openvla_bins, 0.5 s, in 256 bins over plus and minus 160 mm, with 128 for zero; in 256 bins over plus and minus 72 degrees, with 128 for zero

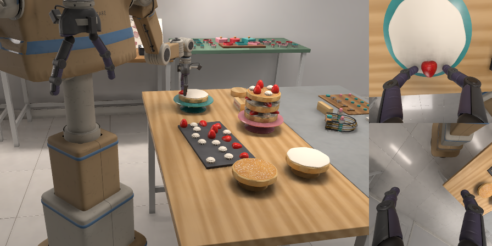R -210 -91 749, -3 92 40, 59 -30 74, 126, tips 0 -74 146, 0 74 147. L -4 -165 1811, -3 92 40, 17 40 -90, 51, tips 0 33 146, 0 -34 147. Base. Camera 1522, 3 -92 -40

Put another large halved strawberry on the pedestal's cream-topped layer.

128 128 128 128 128 128 255 128 128 128 128 128 128 133 108 117 128 128 128 101 128 128 128 128 128 128 128 128 128
